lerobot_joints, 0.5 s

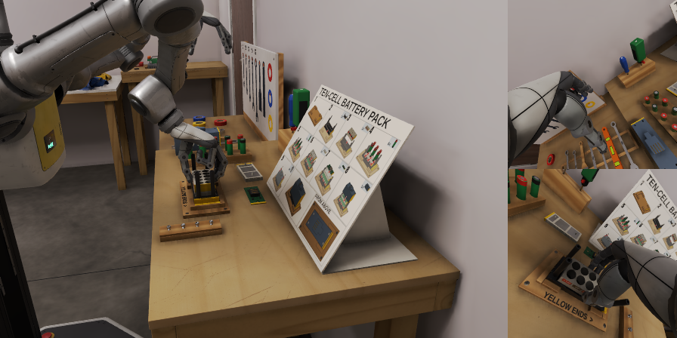R joints 113 44 -105 128 -117 72 -66, 480 -76 61, 0 -7 -100, 100 -1 0, 45, tips 13 19 134, 25 81 136, 7 81 135, -11 47 60. L joints 58 78 -13 123 82 -103 51, 560 368 325, 0 0 -100, -100 0 0, 104, tips 9 10 133, 25 -112 135, 6 -113 135, -11 -113 131. Torso joints 639. Base. Camera 419 -1038 448, 18 91 -36, 98 -21 -2
{"right_j1.pos": 113.3, "right_j2.pos": 44.2, "right_j3.pos": -105.5, "right_j4.pos": 128.1, "right_j5.pos": -116.9, "right_j6.pos": 71.5, "right_j7.pos": -66.3, "right_grip.pos": 44, "right_thumb_x.pos": 13.4, "right_thumb_y.pos": 19.2, "right_thumb_z.pos": 133.9, "right_index_x.pos": 25.3, "right_index_y.pos": 80.7, "right_index_z.pos": 135.6, "right_middle_x.pos": 6.9, "right_middle_y.pos": 81.0, "right_middle_z.pos": 135.5, "right_ring_x.pos": -10.7, "right_ring_y.pos": 47.1, "right_ring_z.pos": 60.1, "left_j1.pos": 57.7, "left_j2.pos": 78.1, "left_j3.pos": -13.0, "left_j4.pos": 123.0, "left_j5.pos": 81.7, "left_j6.pos": -102.7, "left_j7.pos": 51.5, "left_grip.pos": 100, "left_thumb_x.pos": 8.8, "left_thumb_y.pos": 9.9, "left_thumb_z.pos": 133.1, "left_index_x.pos": 24.9, "left_index_y.pos": -112.5, "left_index_z.pos": 134.8, "left_middle_x.pos": 6.5, "left_middle_y.pos": -112.6, "left_middle_z.pos": 135.3, "left_ring_x.pos": -11.4, "left_ring_y.pos": -113.3, "left_ring_z.pos": 131.3, "t1.pos": 638.8, "forward.pos": 0.0, "left.pos": 0.0, "turn_left.pos": 0.0}

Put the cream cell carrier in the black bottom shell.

{"right_j1.pos": 113.1, "right_j2.pos": 44.2, "right_j3.pos": -105.6, "right_j4.pos": 127.7, "right_j5.pos": -116.9, "right_j6.pos": 71.3, "right_j7.pos": -66.7, "right_grip.pos": 29, "right_thumb_x.pos": 14.4, "right_thumb_y.pos": 32.0, "right_thumb_z.pos": 131.9, "right_index_x.pos": 24.5, "right_index_y.pos": 73.3, "right_index_z.pos": 134.5, "right_middle_x.pos": 7.0, "right_middle_y.pos": 74.7, "right_middle_z.pos": 134.1, "right_ring_x.pos": -10.6, "right_ring_y.pos": 47.2, "right_ring_z.pos": 60.2, "left_j1.pos": 57.6, "left_j2.pos": 78.1, "left_j3.pos": -13.0, "left_j4.pos": 123.0, "left_j5.pos": 81.6, "left_j6.pos": -102.7, "left_j7.pos": 51.5, "left_grip.pos": 100, "left_thumb_x.pos": 8.8, "left_thumb_y.pos": 9.9, "left_thumb_z.pos": 133.1, "left_index_x.pos": 24.9, "left_index_y.pos": -112.5, "left_index_z.pos": 134.8, "left_middle_x.pos": 6.5, "left_middle_y.pos": -112.6, "left_middle_z.pos": 135.3, "left_ring_x.pos": -11.4, "left_ring_y.pos": -113.3, "left_ring_z.pos": 131.3, "t1.pos": 638.8, "forward.pos": -0.2, "left.pos": 0.0, "turn_left.pos": 0.0}
